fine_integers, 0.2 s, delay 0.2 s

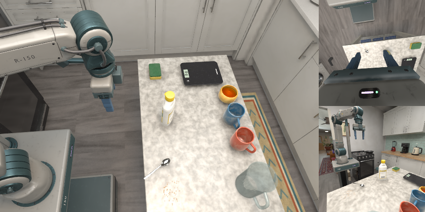R 398 137 419, 1 0 -100, 4 100 0, 68. Camera 490 -231 933, 8 53 -84, 99 -10 3
39781,13666,41909,650,31336,10,6814

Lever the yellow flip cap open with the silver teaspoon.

42842,10763,37784,6683,29558,-486,4400
